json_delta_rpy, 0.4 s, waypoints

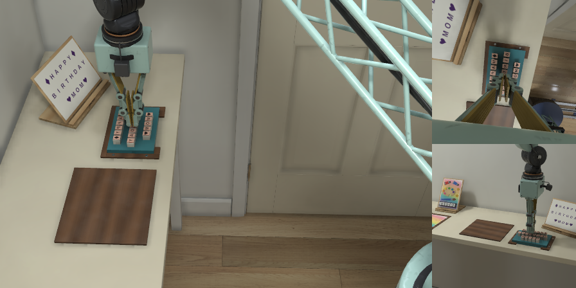R 626 -661 65, 0 0 -100, -100 1 0, 3. Base. Camera 406 424 1035, 1 -71 -70, -100 -2 1

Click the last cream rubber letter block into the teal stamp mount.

{"arm": {"position": {"x": -59.4, "y": 14.2, "z": 19.7}, "rotation": {"roll": -0.1, "pitch": -0.1, "yaw": 0.0}, "grip": 0.23}, "base": {"forward": -0.1, "left": 0.0, "turn_left": 0.0}}
